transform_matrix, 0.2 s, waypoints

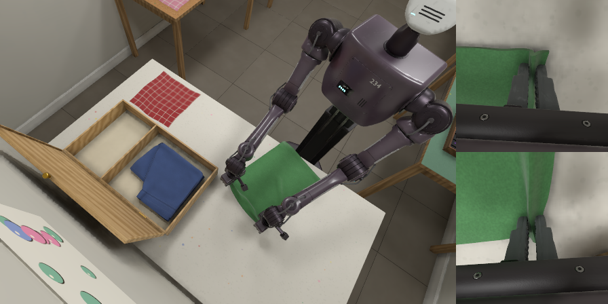R 552 -119 16, 0 0 -100, 100 -8 0, 8. L 575 132 16, 0 0 -100, 100 -9 0, 7. Base. Camera 899 105 1208, -33 -27 -90, -76 65 9
right matrix: 0.082 0.997 0.002 0.552 0.997 -0.082 0.001 -0.119 0.001 0.001 -1.000 0.016; gripper: 0.008
left matrix: 0.086 0.996 0.005 0.575 0.996 -0.086 0.001 0.132 0.001 0.004 -1.000 0.016; gripper: 0.007
base: 0.000 0.000 0.000

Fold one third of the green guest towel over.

right matrix: 0.085 0.996 0.001 0.549 0.996 -0.085 0.003 -0.120 0.003 0.000 -1.000 0.012
left matrix: 0.072 0.997 0.000 0.572 0.997 -0.072 0.001 0.133 0.001 0.000 -1.000 0.011; gripper: 0.008
base: -0.001 -0.001 -0.001
